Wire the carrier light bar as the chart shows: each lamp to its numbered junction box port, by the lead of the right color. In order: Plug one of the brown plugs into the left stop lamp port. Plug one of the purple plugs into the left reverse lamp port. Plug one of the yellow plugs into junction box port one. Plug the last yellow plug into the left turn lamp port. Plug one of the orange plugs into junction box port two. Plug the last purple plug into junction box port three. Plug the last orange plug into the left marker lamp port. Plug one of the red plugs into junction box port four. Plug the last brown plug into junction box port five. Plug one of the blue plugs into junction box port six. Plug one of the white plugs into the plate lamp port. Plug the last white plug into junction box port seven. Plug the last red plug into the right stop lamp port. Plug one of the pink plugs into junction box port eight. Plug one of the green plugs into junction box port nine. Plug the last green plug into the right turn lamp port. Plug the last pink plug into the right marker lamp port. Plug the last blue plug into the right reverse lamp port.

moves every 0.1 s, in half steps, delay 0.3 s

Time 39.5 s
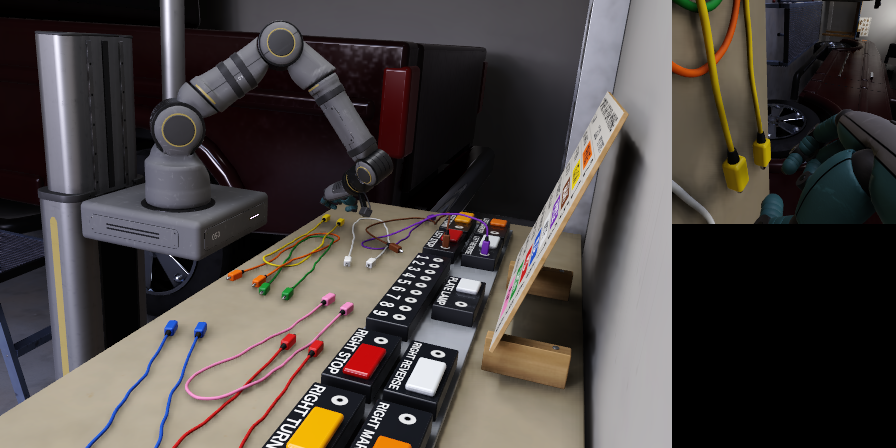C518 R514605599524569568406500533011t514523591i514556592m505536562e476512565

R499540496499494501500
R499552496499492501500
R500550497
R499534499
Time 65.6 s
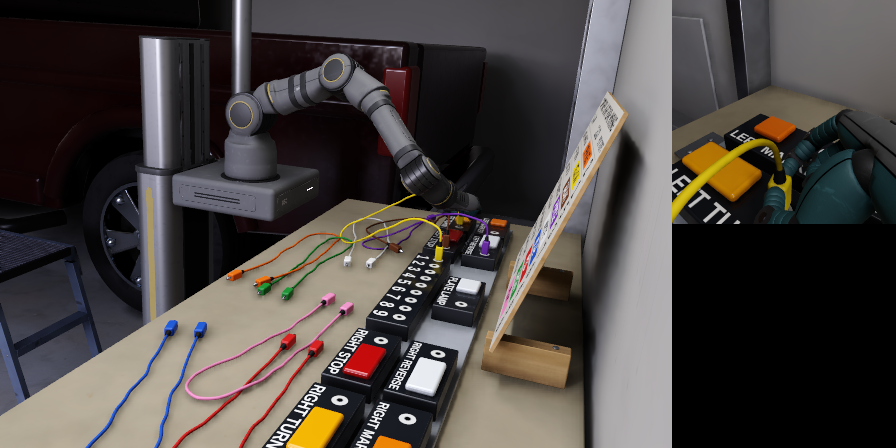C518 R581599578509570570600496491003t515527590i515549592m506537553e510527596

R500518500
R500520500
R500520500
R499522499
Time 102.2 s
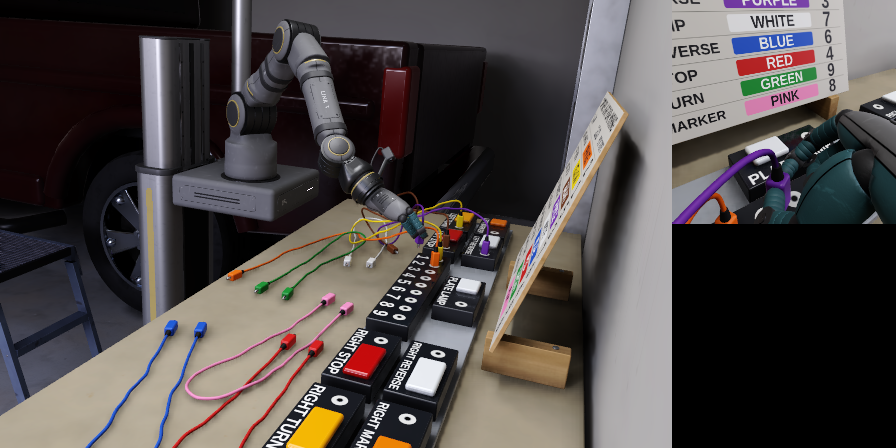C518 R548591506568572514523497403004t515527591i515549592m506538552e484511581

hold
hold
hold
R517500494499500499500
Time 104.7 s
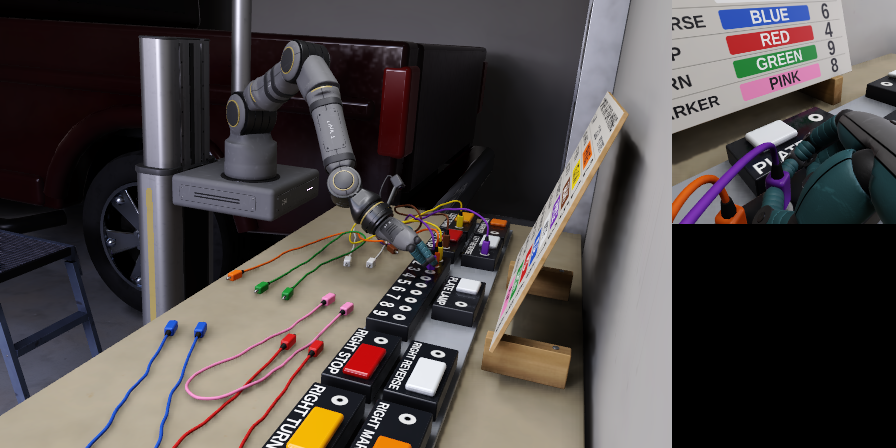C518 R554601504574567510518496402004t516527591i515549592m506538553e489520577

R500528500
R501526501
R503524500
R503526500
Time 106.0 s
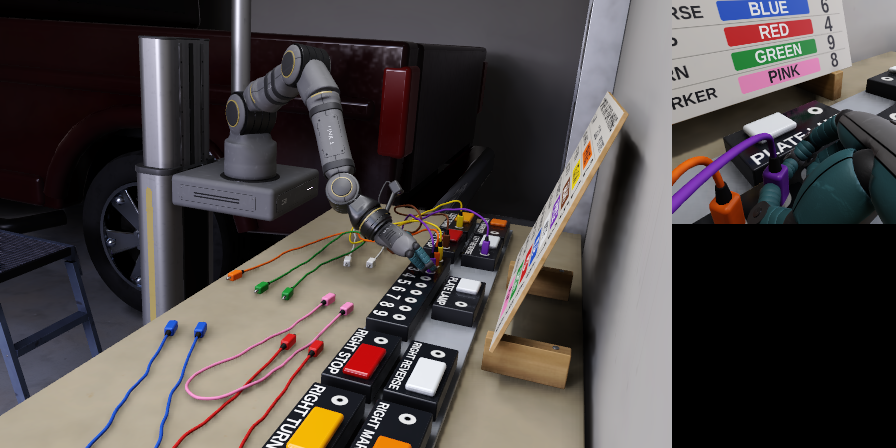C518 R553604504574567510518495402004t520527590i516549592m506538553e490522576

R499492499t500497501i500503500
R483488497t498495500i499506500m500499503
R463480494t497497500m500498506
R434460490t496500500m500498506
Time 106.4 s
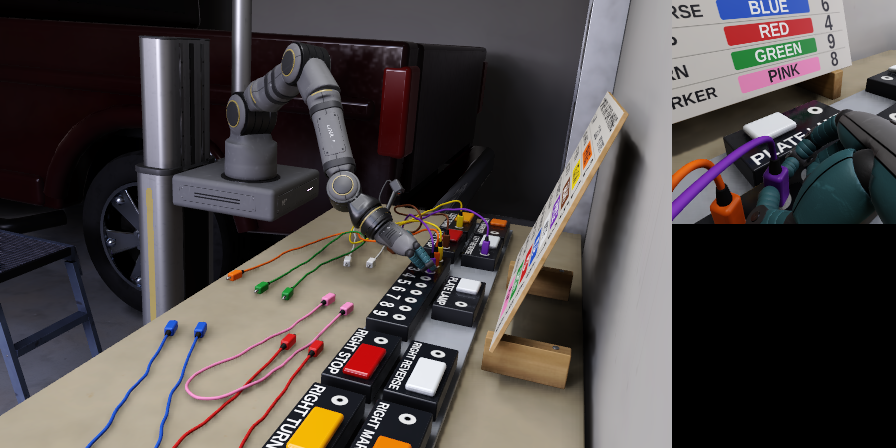C518 R553603504573567510518496402008t519524590i515551592m506538553e489521576

R410438485m500499506
R401410485
R405390487499500501500
R418376491491496508500m499501502
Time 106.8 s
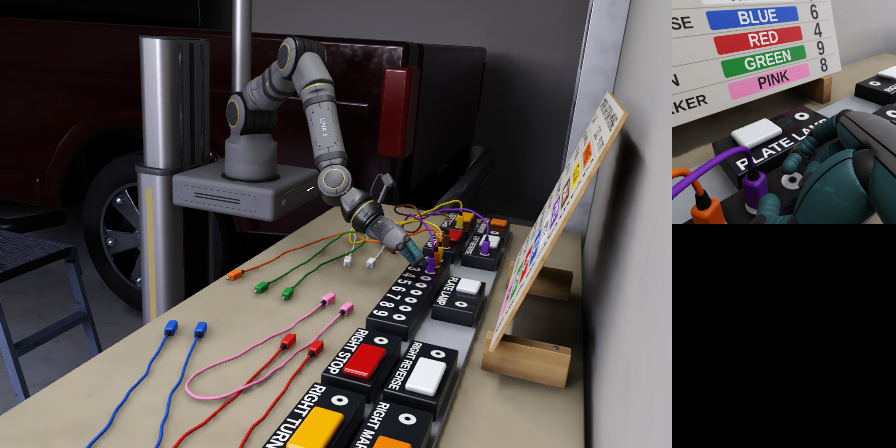C518 R547599503573567510517496402012t516521591i514556592m506536559e487518576

R428374495482494515500
R424404502464486532500
R411444507447482549500t499500500
R392484511436476563500
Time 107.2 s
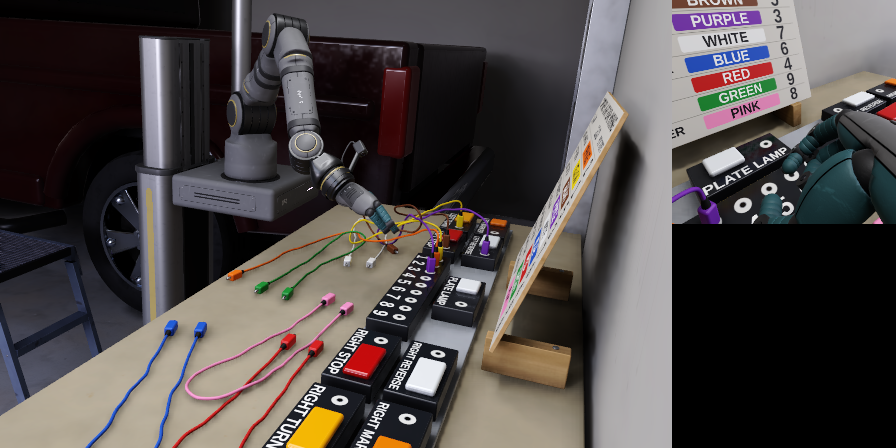C518 R533583501572569509518494402011t515522591i514556592m505536562e478508580

R378508511430474572500
R367522514433472577500
R360532515436472583500
R356542516442472586500
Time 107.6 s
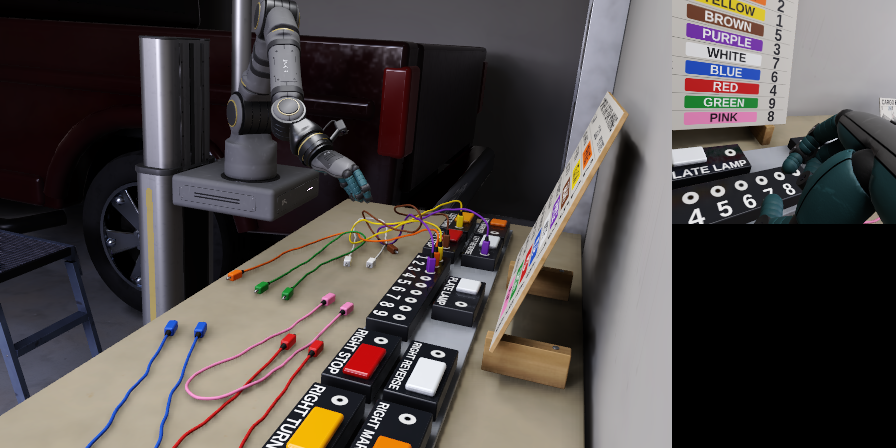C518 R518574502552585494531474408012t514522591i514557592m505537562e472498590

R356550516446472587500
R367556514454474585500e510500507
R381558514460476579500e521508496
R398560511469480571500
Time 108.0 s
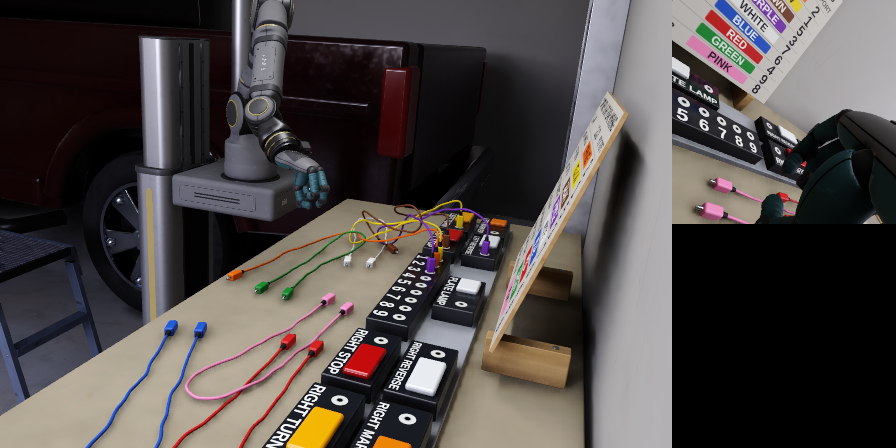C518 R495579503515594468557465426012t514522591i514557592m505537562e469494595

R414562510473482564500
R428568507479486558500
R441574505481486552500
R452580505487490541500
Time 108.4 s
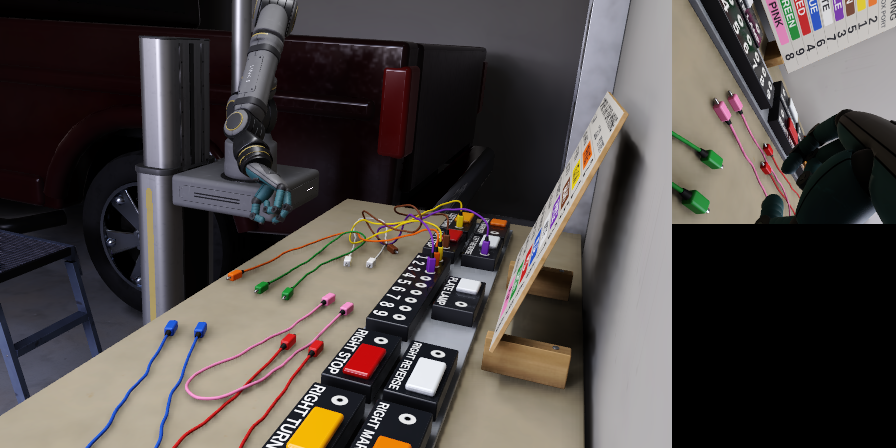C518 R476588505483584449577479440012t514522591i514557592m505537562e471495596

R463578503490492530500
R477558503496496518500
hold
R496514501499500504500
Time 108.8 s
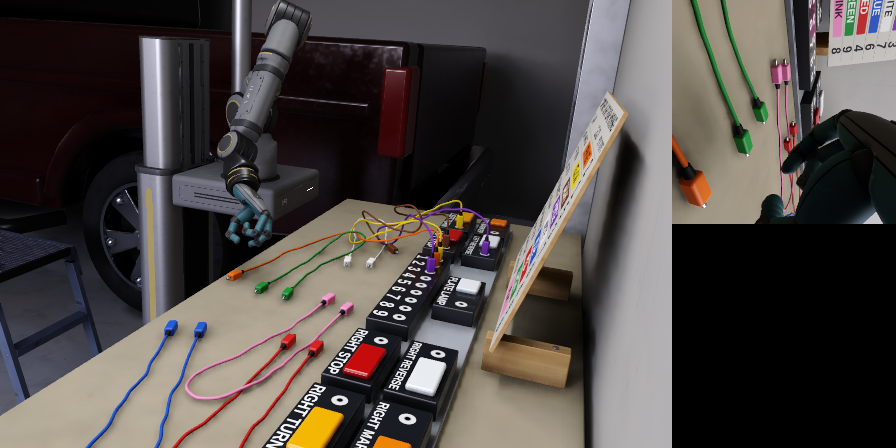C518 R466599506466573440585496447012t514522591i514557592m505537562e479501589

hold
hold
hold
R501520499500498500500
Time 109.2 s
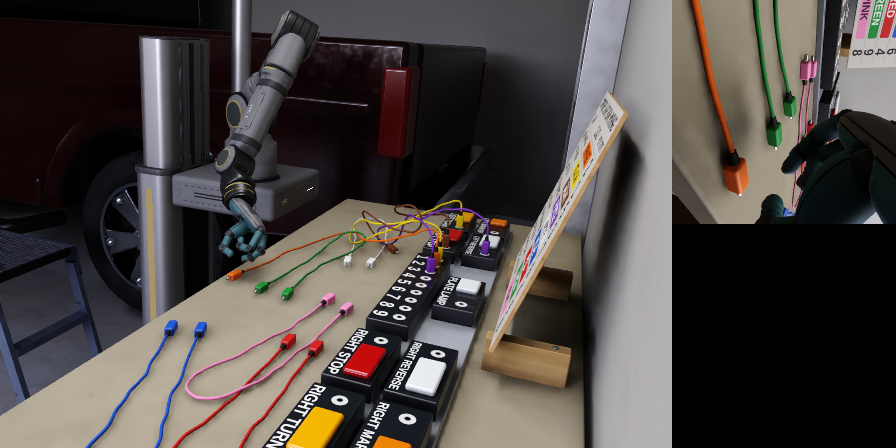C518 R464605506463570439586500448012t514522591i514557592m505537562e483507585

R501538499501498499500
R501552499
R500550500
R500536500500498500500
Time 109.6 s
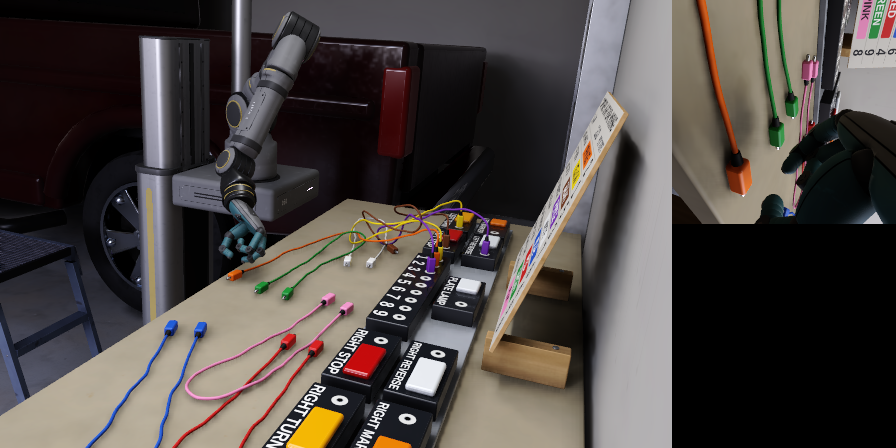C518 R464606506463569438586500448012t514522591i514557592m505537562e483507584

hold
hold
hold
hold
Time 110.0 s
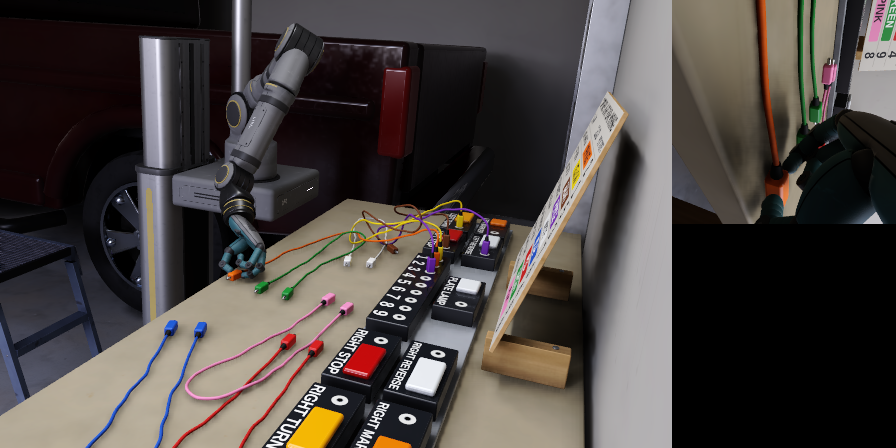C518 R464614506464570438586500449012t514522591i514557592m505537562e485513579

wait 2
Rt501505500i501495500
hold
R500500500i501495500
Ri500495500
Ri500495500
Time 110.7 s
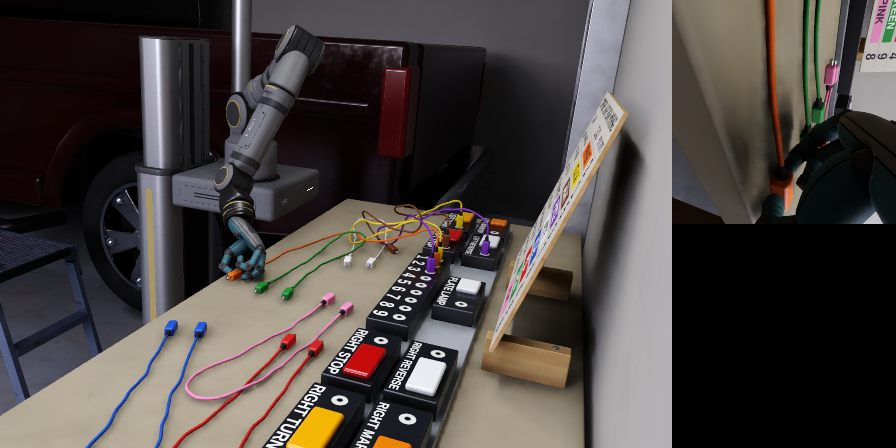C518 R464614506464570438586500450009t514524591i515555592m505537562e486514579

Rt500497499i500499499
Rt500504497i501494496m500500499
Rt502512493i503488492m500500497
Rt502515493i503486492
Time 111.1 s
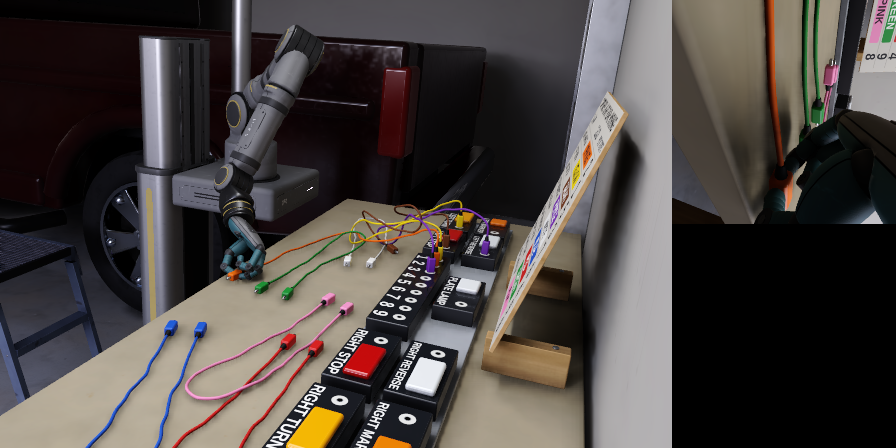C518 R464614506464570438586500450004t514527591i515551592m505537562e486514579

Rt502512495i501489494m501500497
Rt501513493i498488493m501500497
Rt502512493
Rt502513493m500500497
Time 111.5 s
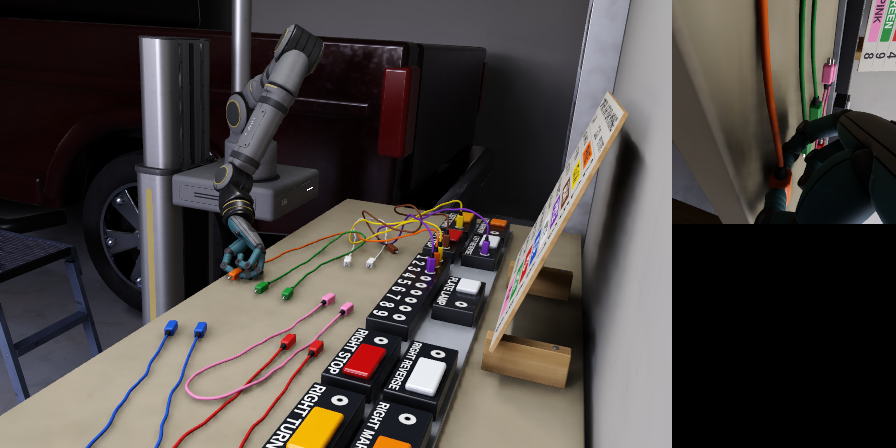C518 R464614506464570438586500449003t515527590i518549591m505537560e485514579

Rt502515492i499486491
R501504501501500501500t502516491i499485490m500500497
R501504501t503518490i500483490
Rm500500498
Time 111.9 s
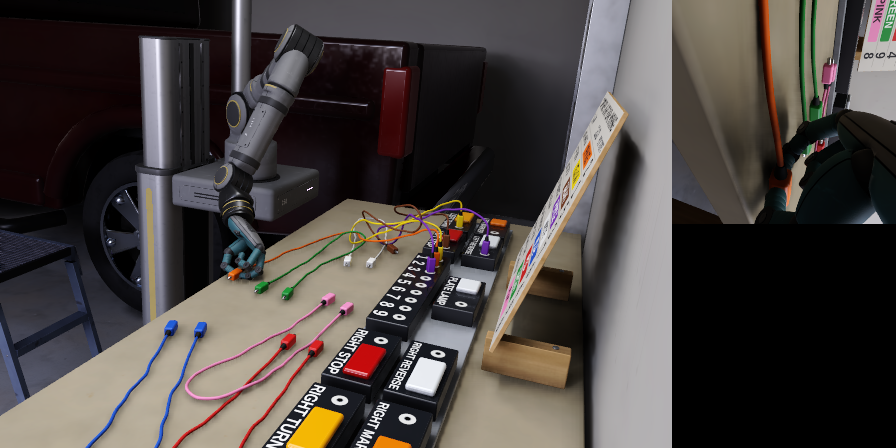C518 R463613506464570438586499449003t515527590i519549591m506537557e485514579

R503490500
R504468501501500499500
R514436506501500493500t503517490i503484490m500501499
R528402511504498484500t502513493i502488493m500501498
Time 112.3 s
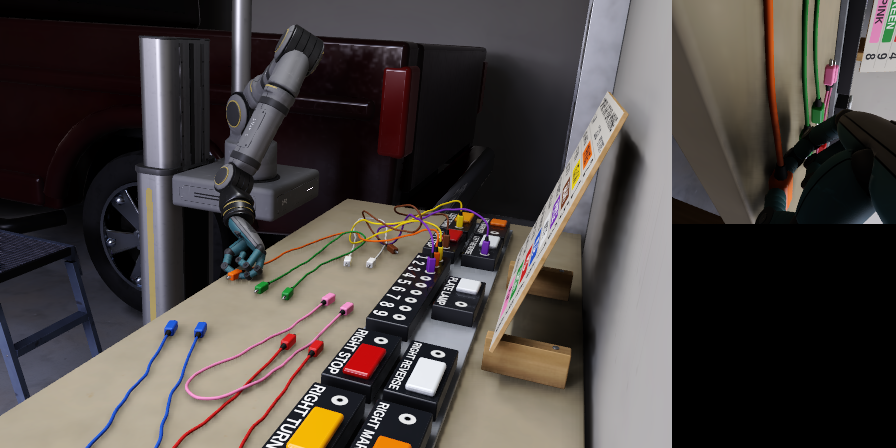C518 R464614506464570438586500449003t515527590i516549592m506537554e486514579

R547382521510496476500t501509496i501492496
R565376529514494466500t501510495i502491495
R583380539519492462500t501512494i502489494
R602390549523492458500t502514493i503488493m500500501
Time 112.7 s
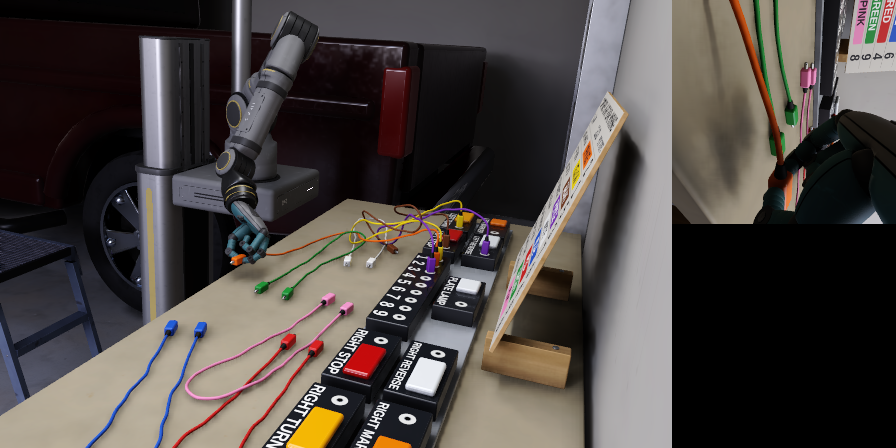C518 R466604507467572439586497450004t516527591i515549592m506538553e483507584

R620402556527492456500t502515491i503486491
R635414563531492455500t502517490i504484489
R647426569534490455500t502519489i504483488
R655438571538490456500
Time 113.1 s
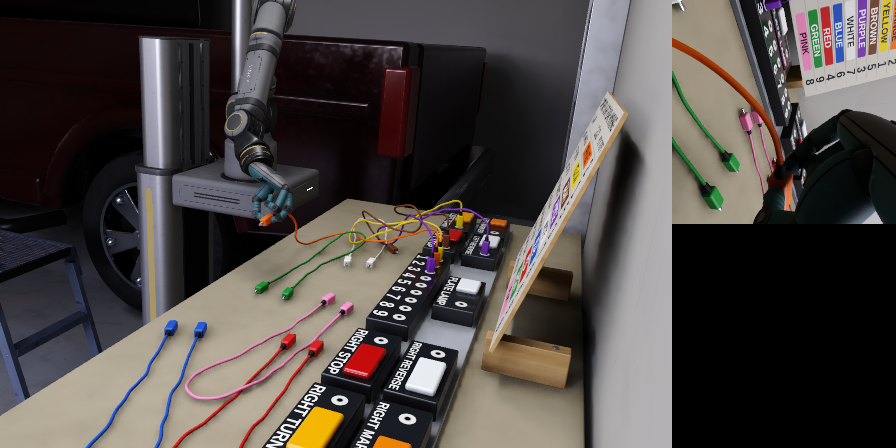C518 R480587513485583446586484452004t516527591i515549592m506538552e470493599

R662450576543490458500
R667460577545490461500
R669472580548490463500
R671482579550492468500
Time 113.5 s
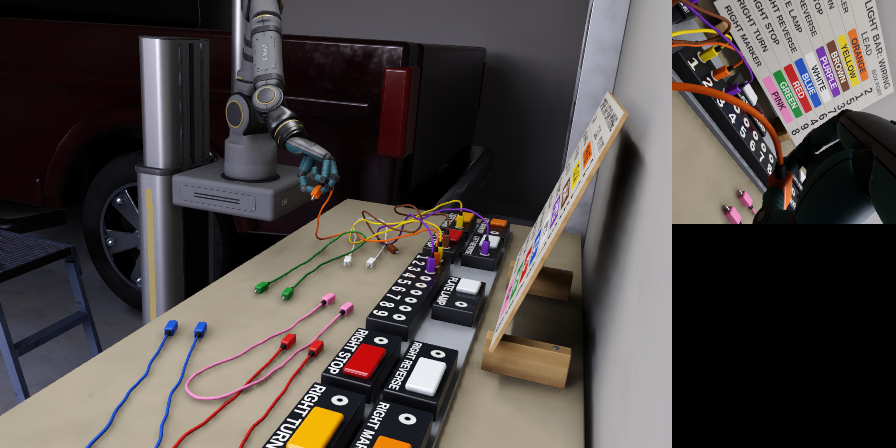C518 R503576524508592461583472452004t516527591i515549592m506538553e462489610

R672492580552492471500
R672500580552492473500
R669510580555492476500
R665520579555492479500
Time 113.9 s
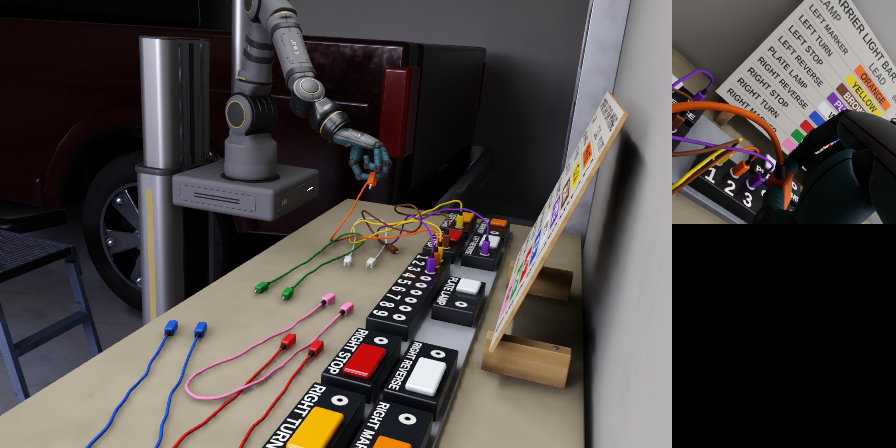C518 R530571536528595485580469448004t516527591i515549592m506538553e465489611

R659530576557492483500
R654538570555492488500
R645548567554492492500
R635560563552492493500e598576465
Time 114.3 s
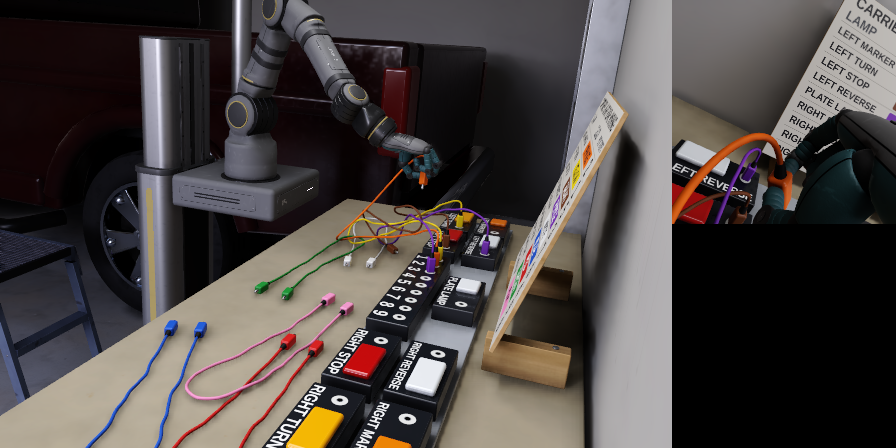C518 R557573549540591514578474444004t516527591i515549592m506538553e475492606

R623576556551492497500
R609590550547494499500
R588596540538496502500
R564590530527498502500
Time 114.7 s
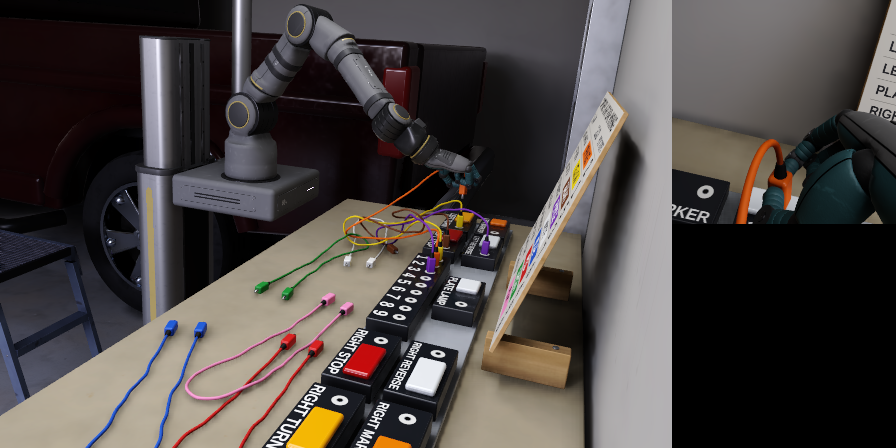C518 R579580560542581541580487442004t516527591i515549592m506538553e489501600

R540570517
R520542509507500499500t501518489
Rt500517490i503484489
Rt500512493i503488492m500500499
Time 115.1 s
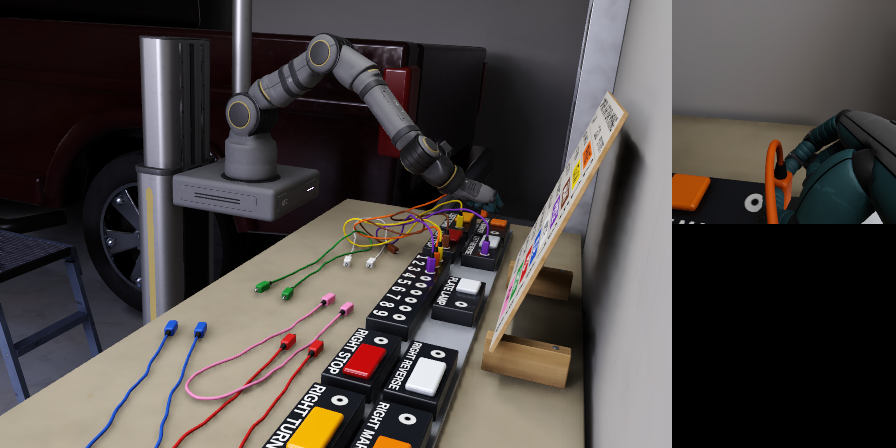C518 R593594567540572557582500443004t516527591i515549592m506538553e502515595

Rt499508496i501491495
hold
hold
hold
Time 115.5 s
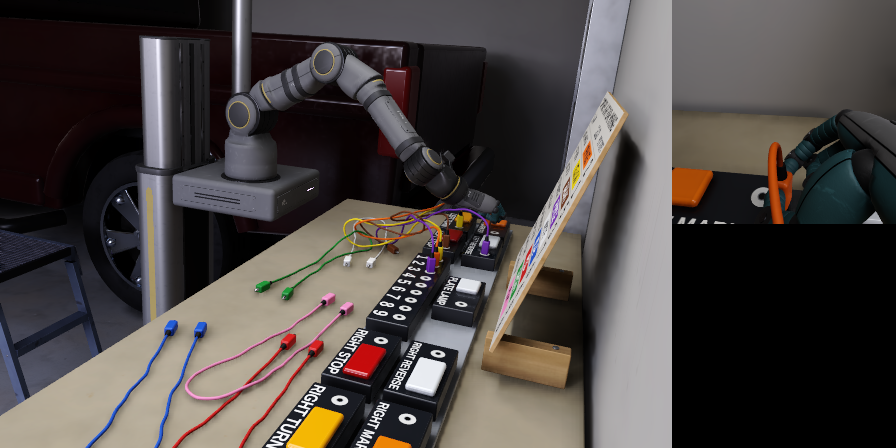C518 R595597568541570559582500443004t515527591i515549592m506538552e505520594

hold
hold
R516500507499500499500
R530500516497500497500
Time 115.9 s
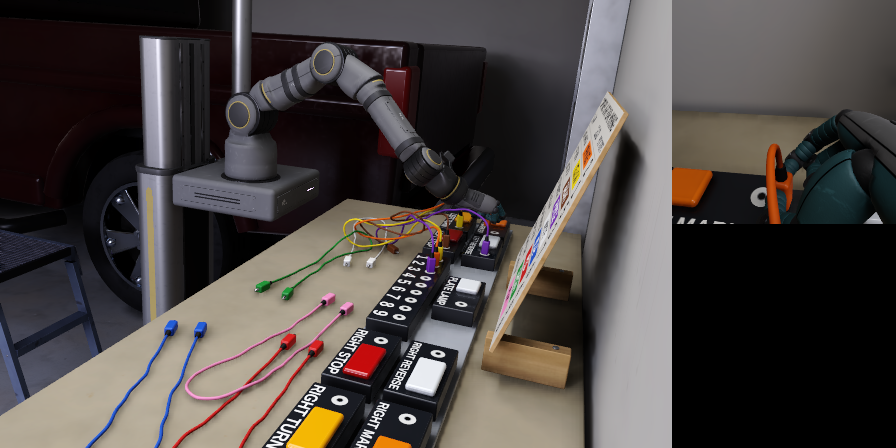C518 R595597568541570558582500443004t514527590i515549592m506538552e505520594

R535506521496500496500
R531512520496500496500
R518512513
R511510506499500496500
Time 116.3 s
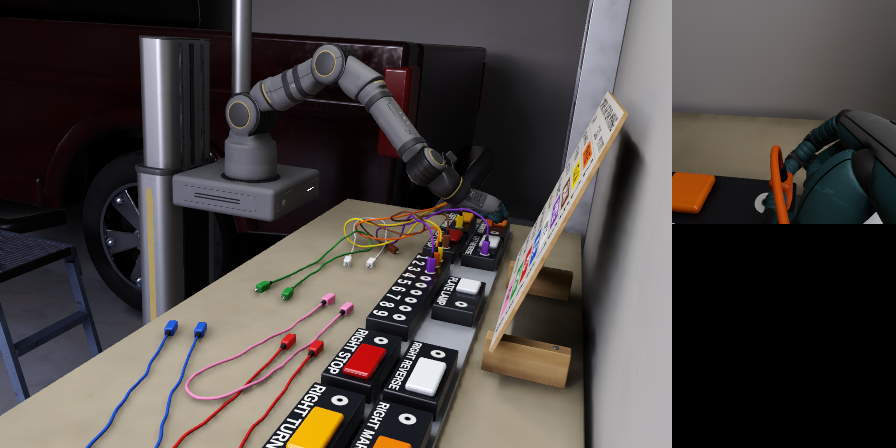C518 R597597569541570558582499443004t514527590i515549592m506538552e505521594

R504510501
R501510499
R500510497
R500508497
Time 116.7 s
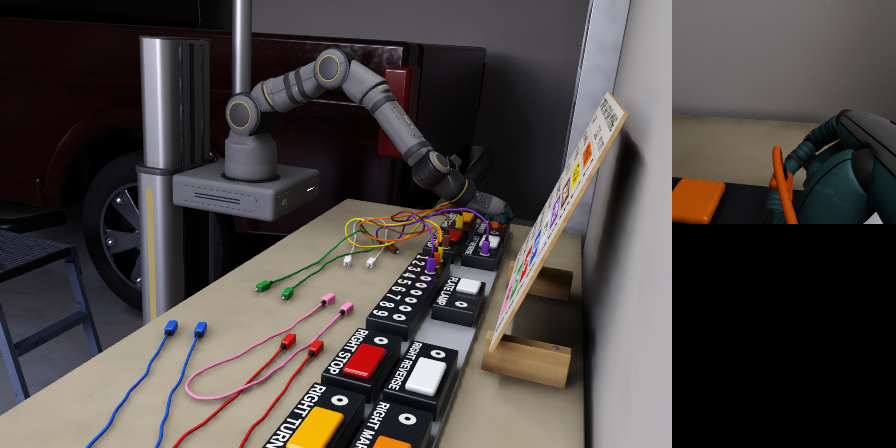C518 R601599571542570557582497443004t514527590i515549592m506538552e507523595

R501508499t502510496m500500501
Rt502512494i503489493
Rt502514493i503488492
R500506500t501516492i503486491
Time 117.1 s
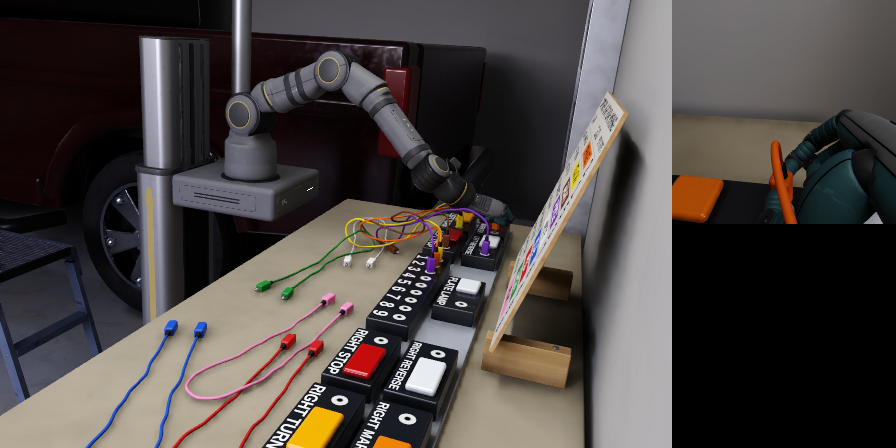C518 R601600571543570557582496443004t514526590i515549592m506538552e507524594

R500508500t501517490i503485490
R500510500t502519489i504483489
R501512499
R501516499
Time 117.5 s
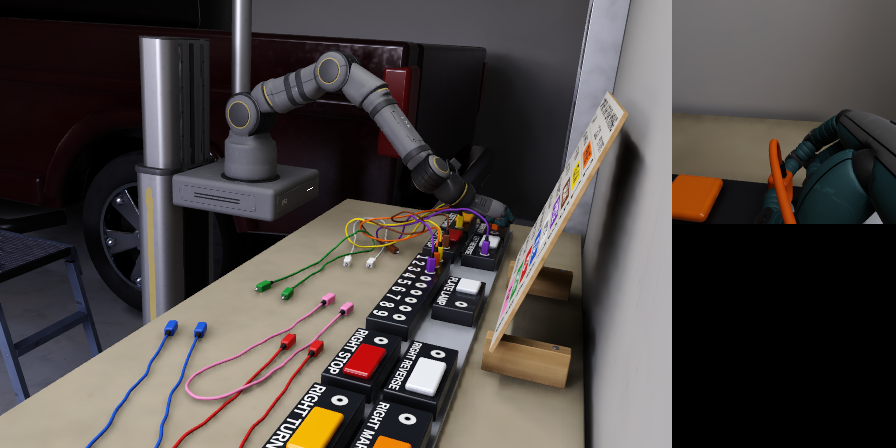C518 R601601571543570557582496443004t515526590i515549591m506538553e507524594

R500518500t501519489
R500520500
R500522500
R500524500
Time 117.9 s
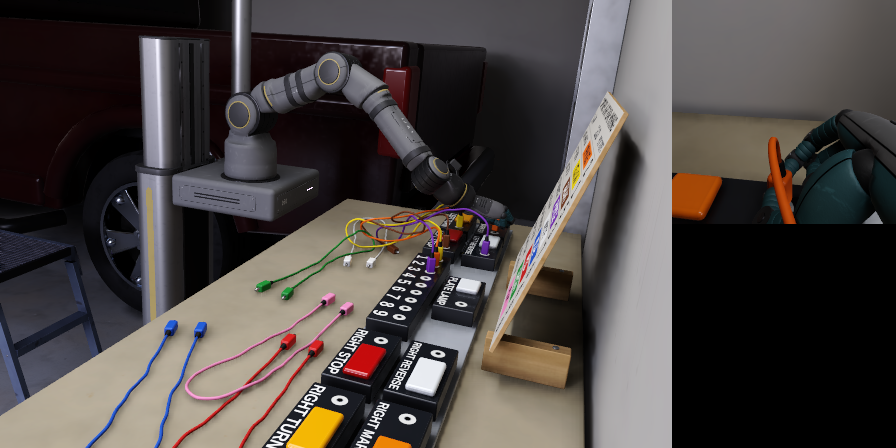C518 R601601571543570557582496443004t516527590i515549591m506538553e507525594

R500524500
R500524500
R500526500
R500522500
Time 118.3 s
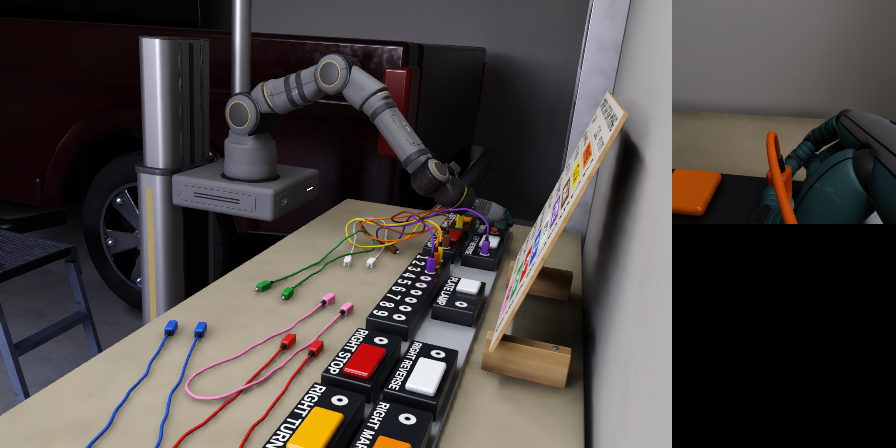C518 R601603571543570557582495443004t517527590i515549591m506538553e508526593

hold
R501520501
hold
hold
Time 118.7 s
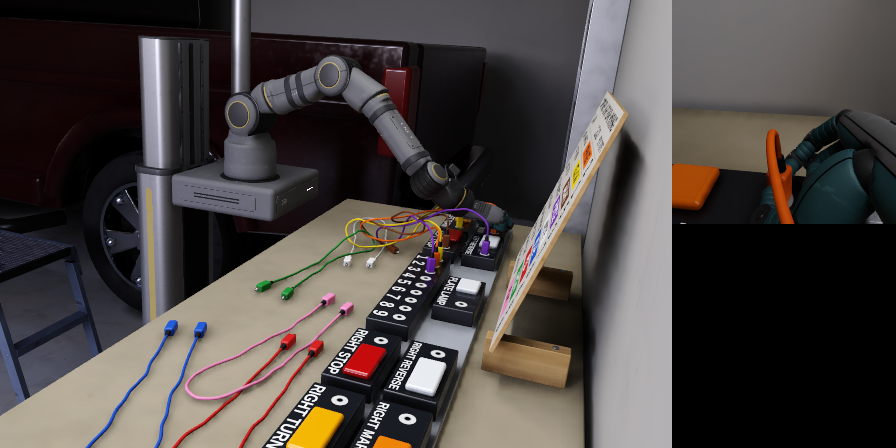C518 R601604571544570557582495443004t518527590i515549591m506538553e508527593

R500510500t500510495i502491495
R500500500t499500500i500499500
R500496500t500499500i500501500
R500494500t499498500i499502500
R500494500t499497500i499503500
R500494497t500497500i500503500
R493488487t498496500i499506500m500499503
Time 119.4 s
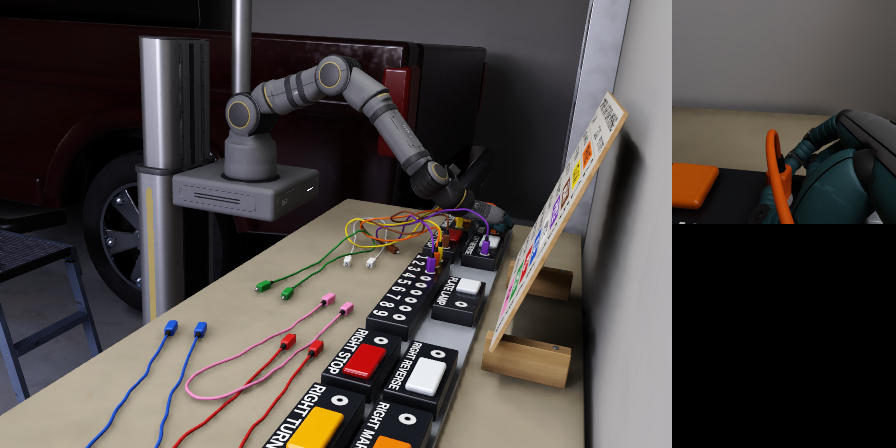C518 R601604571543570557582496443005t518526590i516549591m506538553e508526593

R480480472t498499500m500500505
R463466449m500500505
R449450432t498501500m500500505
R442432422m500499504
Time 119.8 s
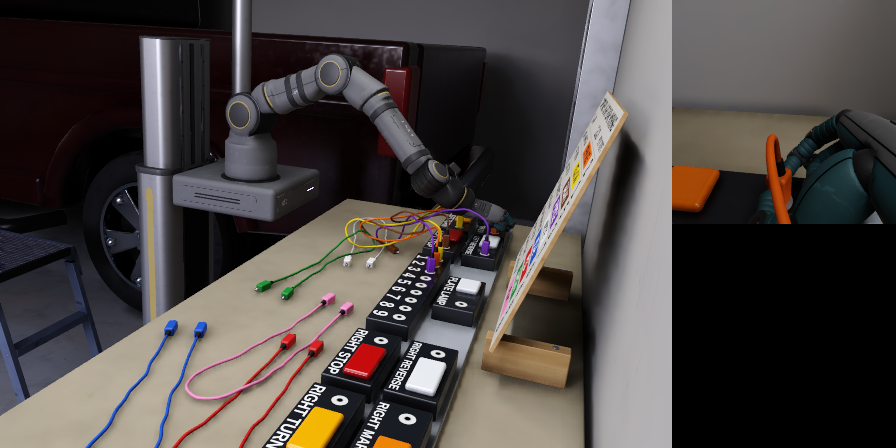C518 R601603570543570557582496443010t517522590i515553591m506538553e508525593

R444416426m500499504
R454400439
R465390456
R478394472
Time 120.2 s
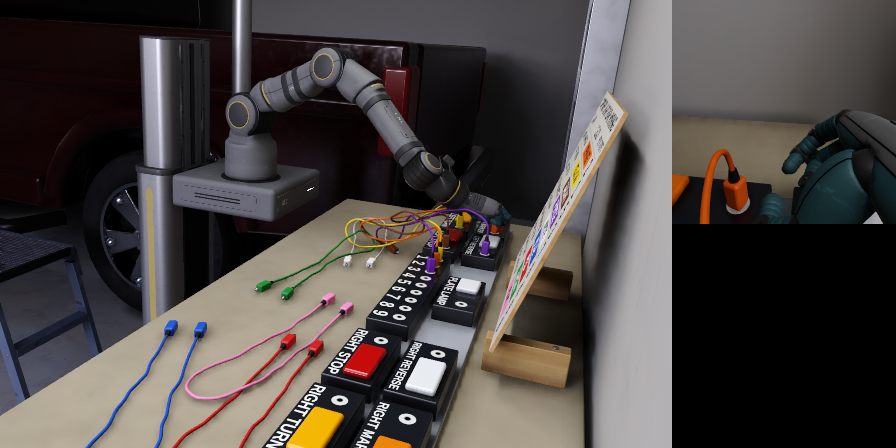C518 R594596562543570557582496443012t515522590i514556591m506537560e504521591

R487406484
R496436493
hold
hold
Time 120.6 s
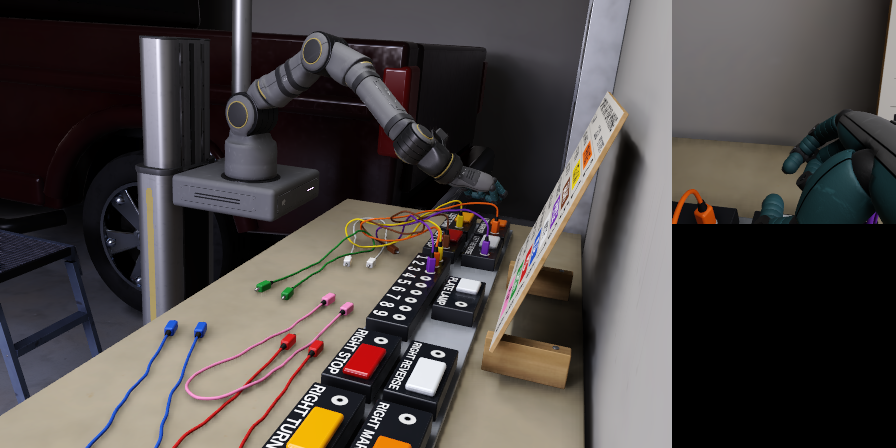C518 R588581553543570557582496443011t514522590i514557591m506536562e499514592

R500496500
hold
hold
hold
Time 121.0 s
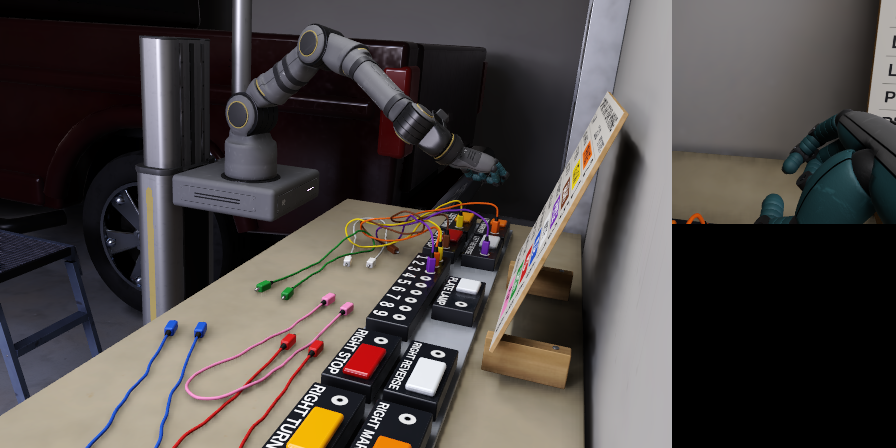C518 R587573553543570557582496443011t514522590i514557591m506537562e497511593

B500497500
B500492500
B500486500
B500479500
B500473500
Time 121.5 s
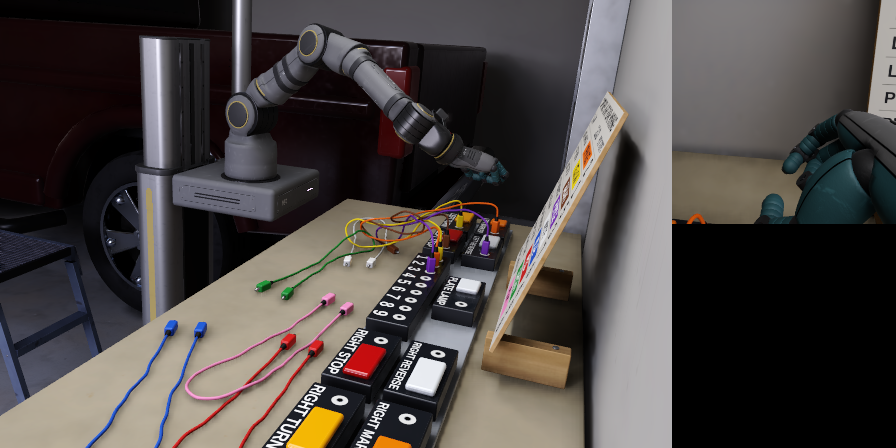C518 R587573552543570557582496443011t514522590i514557591m506537562e497511593

B499468500
B499462500
B499457500
B500451500
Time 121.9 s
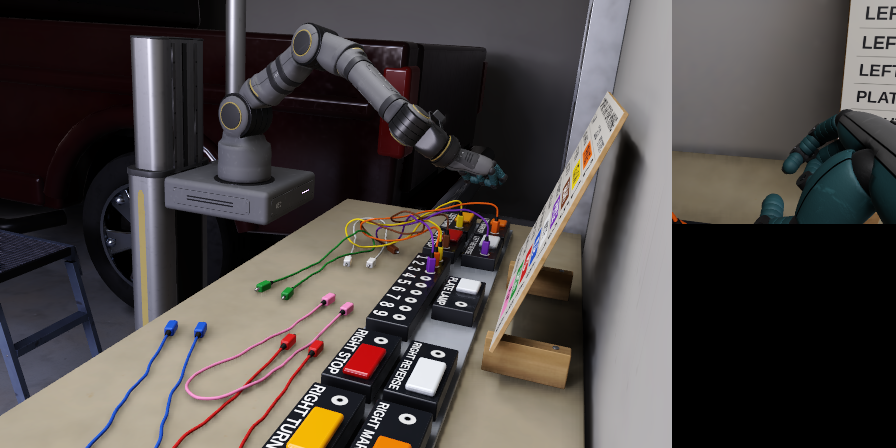C518 R584573544543570557582496443011t514522590i514557591m506537562e494511585

B500447500
B500442500
B499439500
B499435501
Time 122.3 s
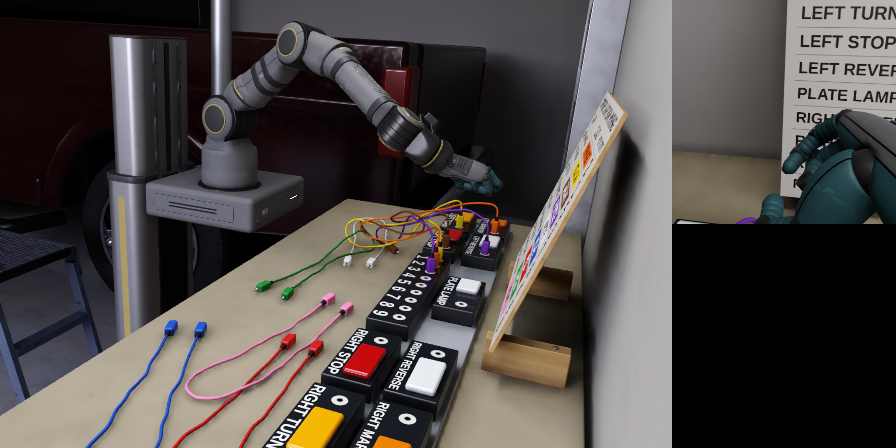C518 R577573527543570557582496443011t514522590i514557591m506537562e487511569

B499431501
B499428500
B499426500
B499425500
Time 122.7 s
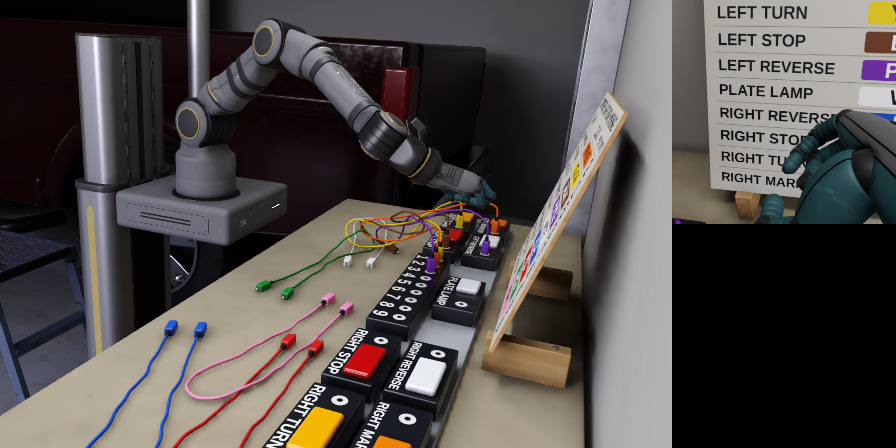C518 R567573503543570557582496443011t514522590i514557591m506537562e478511546

B499424500
B499423500
B500422500
B500422500
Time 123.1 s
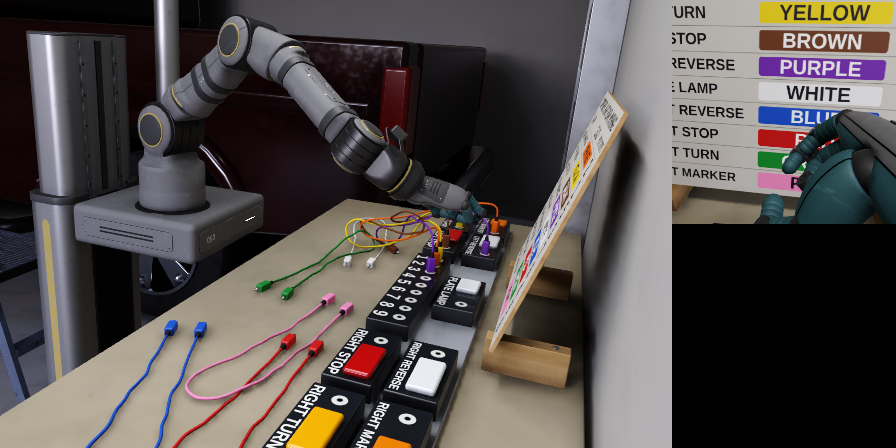C518 R556573474543570557582496443011t514522590i514557591m506537562e467511518

B499422500
B499424501
B499425501
B499428500
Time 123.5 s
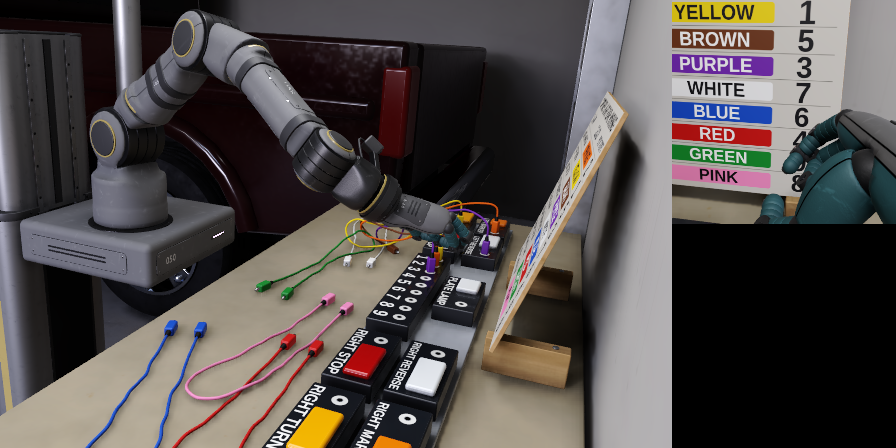C518 R544573444543570557582496443011t514522590i514557591m506537562e456511488

B499430500
B499433500
B500437500
B500441500
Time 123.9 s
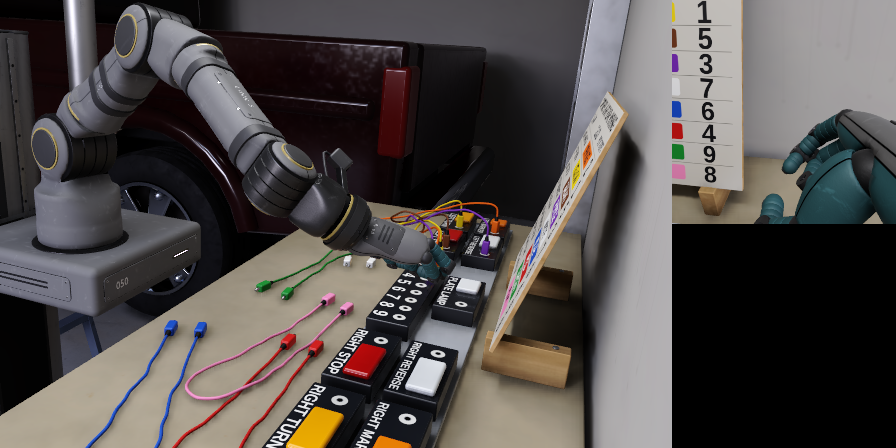C518 R533573416543570557582496443011t514522590i514557591m506537562e444511459

B499445500
B499449500
B500454500
B500460500
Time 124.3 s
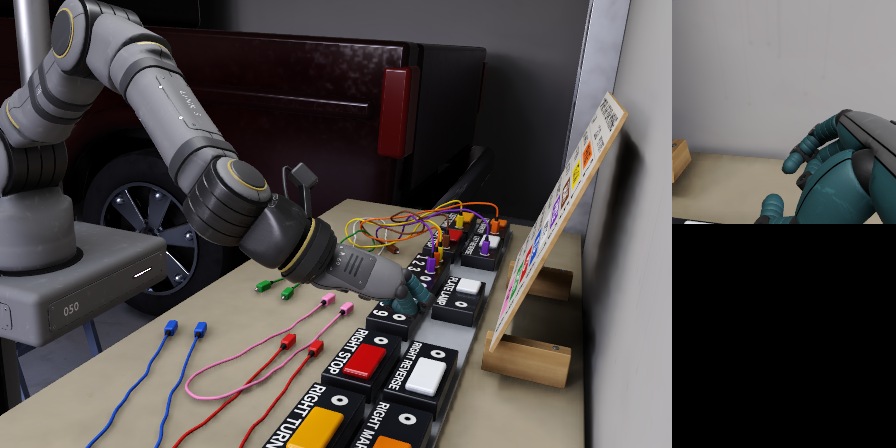C518 R524573392543570557582496443011t514522590i514557591m506537562e435511435

B499465500
B499471500
B500477500
B500483500
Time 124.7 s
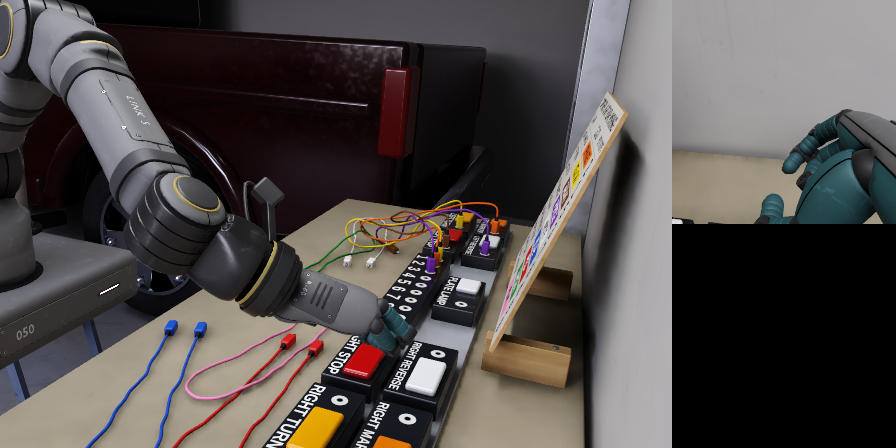C518 R517573374543570557582496443011t514522590i514557591m506537562e427511417

B500489500
hold
hold
hold
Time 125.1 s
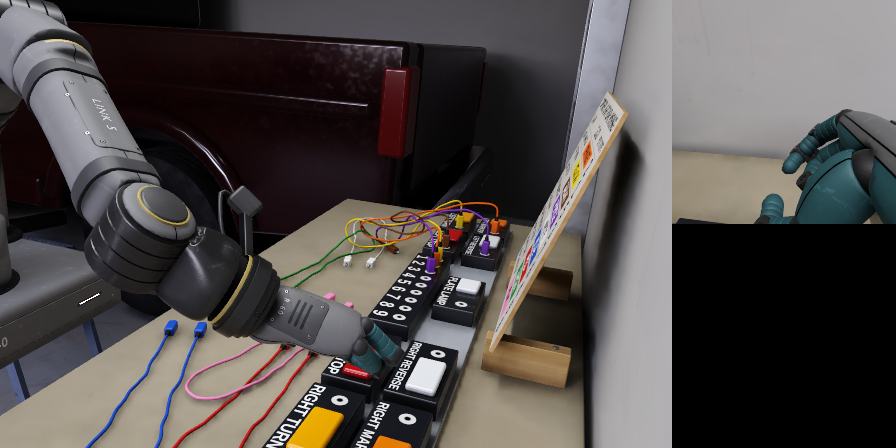C518 R513573366543570557582496443011t514522590i514557591m506537562e424511407

R499500504494490500500
R496500510490480499500
R494500517483468497500
R494500523480462497500
